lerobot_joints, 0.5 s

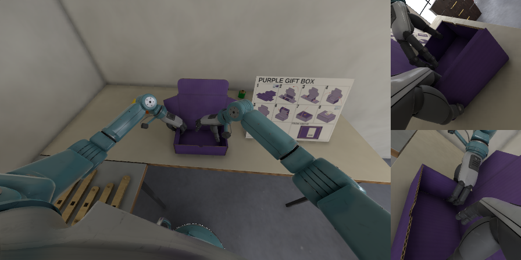R joints 65 3 -62 66 62 -61 -23, 537 83 844, 0 1 -100, 31 95 1, 96, tips 15 -12 123, 21 105 125, 4 106 125. L joints 40 34 -26 81 70 -75 -66, 538 246 802, 13 4 -99, -23 97 1, 3, tips 16 -50 121, 21 -68 124, 4 -68 123. Torso joints 284. Base. Head 17 50. Camera 151 23 1335, 61 19 -77, 30 -96 0
{"right_j1.pos": 64.5, "right_j2.pos": 2.8, "right_j3.pos": -61.9, "right_j4.pos": 66.3, "right_j5.pos": 62.2, "right_j6.pos": -61.3, "right_j7.pos": -22.6, "right_grip.pos": 100, "right_thumb_x.pos": 15.3, "right_thumb_y.pos": -11.9, "right_thumb_z.pos": 123.1, "right_index_x.pos": 21.1, "right_index_y.pos": 104.8, "right_index_z.pos": 124.5, "right_middle_x.pos": 3.7, "right_middle_y.pos": 106.1, "right_middle_z.pos": 125.0, "left_j1.pos": 40.1, "left_j2.pos": 34.0, "left_j3.pos": -25.9, "left_j4.pos": 80.6, "left_j5.pos": 70.5, "left_j6.pos": -74.9, "left_j7.pos": -65.8, "left_grip.pos": 3, "left_thumb_x.pos": 16.0, "left_thumb_y.pos": -49.9, "left_thumb_z.pos": 121.4, "left_index_x.pos": 21.2, "left_index_y.pos": -68.1, "left_index_z.pos": 124.3, "left_middle_x.pos": 4.1, "left_middle_y.pos": -68.1, "left_middle_z.pos": 123.3, "t1.pos": 284.3, "forward.pos": 0.0, "left.pos": 0.0, "turn_left.pos": 0.0, "pan.pos": 17.2, "tilt.pos": 50.0}

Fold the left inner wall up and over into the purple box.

{"right_j1.pos": 67.0, "right_j2.pos": 3.8, "right_j3.pos": -60.7, "right_j4.pos": 71.4, "right_j5.pos": 62.4, "right_j6.pos": -65.9, "right_j7.pos": -18.3, "right_grip.pos": 100, "right_thumb_x.pos": 14.9, "right_thumb_y.pos": -11.7, "right_thumb_z.pos": 122.7, "right_index_x.pos": 21.1, "right_index_y.pos": 106.2, "right_index_z.pos": 124.3, "right_middle_x.pos": 3.7, "right_middle_y.pos": 106.1, "right_middle_z.pos": 125.0, "left_j1.pos": 40.2, "left_j2.pos": 34.0, "left_j3.pos": -26.0, "left_j4.pos": 80.3, "left_j5.pos": 70.6, "left_j6.pos": -75.0, "left_j7.pos": -66.3, "left_grip.pos": 0, "left_thumb_x.pos": 19.5, "left_thumb_y.pos": -74.4, "left_thumb_z.pos": 107.3, "left_index_x.pos": 20.6, "left_index_y.pos": -51.7, "left_index_z.pos": 119.1, "left_middle_x.pos": 4.4, "left_middle_y.pos": -56.2, "left_middle_z.pos": 118.3, "t1.pos": 284.3, "forward.pos": 0.0, "left.pos": 0.1, "turn_left.pos": 0.0, "pan.pos": 17.2, "tilt.pos": 50.0}
